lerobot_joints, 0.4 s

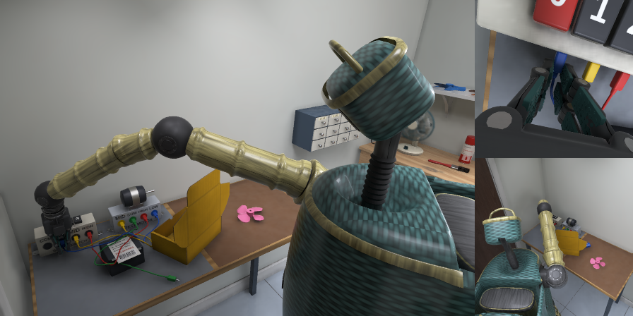R joints 112 -12 3 54 -5 -52 51, 997 -49 53, 11 -7 -99, -60 -80 -1, 13. Torso joints 660. Base. Camera 142 582 820, 29 -86 -42, -94 -33 3
{"j1.pos": 111.8, "j2.pos": -11.9, "j3.pos": 2.7, "j4.pos": 54.2, "j5.pos": -4.7, "j6.pos": -51.7, "j7.pos": 51.5, "grip.pos": 12, "t1.pos": 660.1, "forward.pos": 0.0, "left.pos": 0.0, "turn_left.pos": 0.0}

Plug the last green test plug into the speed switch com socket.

{"j1.pos": 112.2, "j2.pos": -11.9, "j3.pos": 2.7, "j4.pos": 54.5, "j5.pos": -4.7, "j6.pos": -51.7, "j7.pos": 51.5, "grip.pos": 30, "t1.pos": 660.1, "forward.pos": 0.2, "left.pos": 0.0, "turn_left.pos": 0.0}
